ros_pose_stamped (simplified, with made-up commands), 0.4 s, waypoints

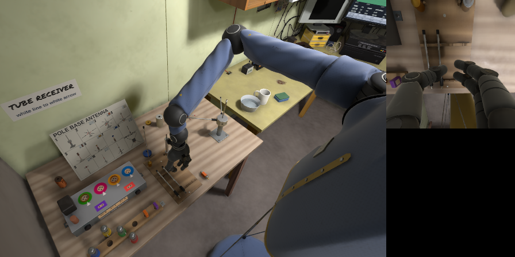R 610 -21 915, 1 0 -100, -29 -96 0, 13, tips 0 -19 176, 15 17 178, -15 17 178. Base. Camera 269 427 1837, 35 -57 -74, -81 -58 6
pose: {position: {x: 0.6095, y: -0.0209, z: 0.9147}, orientation: {x: -0.989, y: 0.149, z: -0.004, w: 0.000}}
gripper: {position: 0.0131}
thumb: {thumb_x: 0.0000, thumb_y: -0.0187, thumb_z: 0.1762}
index: {index_x: 0.0152, index_y: 0.0169, index_z: 0.1778}
middle: {middle_x: -0.0152, middle_y: 0.0169, middle_z: 0.1780}
base: {forward: 0.0000, left: 0.0000, turn_left: 0.000}

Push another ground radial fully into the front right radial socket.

pose: {position: {x: 0.5910, y: 0.0186, z: 0.8982}, orientation: {x: -0.993, y: 0.119, z: -0.006, w: 0.002}}
gripper: {position: 0.0132}
thumb: {thumb_x: 0.0000, thumb_y: -0.0194, thumb_z: 0.1760}
index: {index_x: 0.0152, index_y: 0.0173, index_z: 0.1777}
base: {forward: 0.0000, left: -0.0001, turn_left: 0.000}
